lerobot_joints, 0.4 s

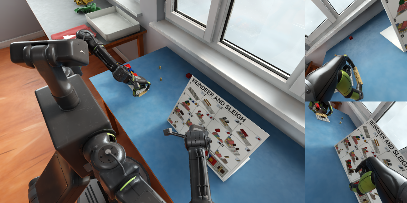R joints 82 82 -83 134 75 -55 21, 381 -243 145, 1 -1 -100, 82 57 0, 22, tips 15 21 124, 15 72 125, 6 43 74, -10 40 66, -21 39 60. L joints 94 56 -111 138 41 -77 99, 392 183 88, 0 -4 -100, -99 -12 1, 36, tips 15 -12 111, 15 -82 111, 6 -45 63, -10 -43 56, -22 -42 51. Torso joints 330. Base. Camera 32 -482 875, 36 55 -75, 82 -57 -2
{"right_j1.pos": 81.6, "right_j2.pos": 81.8, "right_j3.pos": -82.6, "right_j4.pos": 133.6, "right_j5.pos": 75.4, "right_j6.pos": -55.1, "right_j7.pos": 21.1, "right_grip.pos": 23, "right_thumb_x.pos": 15.2, "right_thumb_y.pos": 20.9, "right_thumb_z.pos": 124.4, "right_index_x.pos": 15.0, "right_index_y.pos": 72.5, "right_index_z.pos": 125.3, "right_middle_x.pos": 6.5, "right_middle_y.pos": 43.1, "right_middle_z.pos": 74.2, "right_ring_x.pos": -9.8, "right_ring_y.pos": 40.2, "right_ring_z.pos": 65.9, "right_little_x.pos": -21.5, "right_little_y.pos": 39.3, "right_little_z.pos": 59.7, "left_j1.pos": 94.5, "left_j2.pos": 56.4, "left_j3.pos": -111.2, "left_j4.pos": 138.2, "left_j5.pos": 40.6, "left_j6.pos": -77.1, "left_j7.pos": 99.1, "left_grip.pos": 38, "left_thumb_x.pos": 15.4, "left_thumb_y.pos": -12.3, "left_thumb_z.pos": 111.0, "left_index_x.pos": 14.9, "left_index_y.pos": -81.6, "left_index_z.pos": 111.2, "left_middle_x.pos": 6.5, "left_middle_y.pos": -45.3, "left_middle_z.pos": 63.3, "left_ring_x.pos": -10.5, "left_ring_y.pos": -43.2, "left_ring_z.pos": 56.5, "left_little_x.pos": -22.0, "left_little_y.pos": -41.9, "left_little_z.pos": 51.2, "t1.pos": 329.9, "forward.pos": 0.0, "left.pos": 0.0, "turn_left.pos": 0.0}

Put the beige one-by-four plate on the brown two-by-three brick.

{"right_j1.pos": 81.6, "right_j2.pos": 81.8, "right_j3.pos": -82.6, "right_j4.pos": 133.6, "right_j5.pos": 75.4, "right_j6.pos": -55.2, "right_j7.pos": 21.1, "right_grip.pos": 23, "right_thumb_x.pos": 15.3, "right_thumb_y.pos": 21.6, "right_thumb_z.pos": 124.4, "right_index_x.pos": 14.9, "right_index_y.pos": 71.8, "right_index_z.pos": 125.3, "right_middle_x.pos": 5.7, "right_middle_y.pos": 43.3, "right_middle_z.pos": 74.1, "right_ring_x.pos": -9.9, "right_ring_y.pos": 40.2, "right_ring_z.pos": 65.7, "right_little_x.pos": -20.9, "right_little_y.pos": 39.5, "right_little_z.pos": 59.0, "left_j1.pos": 98.6, "left_j2.pos": 74.2, "left_j3.pos": -110.7, "left_j4.pos": 131.2, "left_j5.pos": 49.0, "left_j6.pos": -60.4, "left_j7.pos": 72.0, "left_grip.pos": 21, "left_thumb_x.pos": 16.0, "left_thumb_y.pos": -27.4, "left_thumb_z.pos": 108.0, "left_index_x.pos": 17.2, "left_index_y.pos": -65.7, "left_index_z.pos": 107.2, "left_middle_x.pos": 6.5, "left_middle_y.pos": -45.3, "left_middle_z.pos": 63.2, "left_ring_x.pos": -10.7, "left_ring_y.pos": -43.4, "left_ring_z.pos": 56.3, "left_little_x.pos": -21.6, "left_little_y.pos": -41.4, "left_little_z.pos": 51.8, "t1.pos": 329.8, "forward.pos": 0.1, "left.pos": 0.0, "turn_left.pos": 0.0}
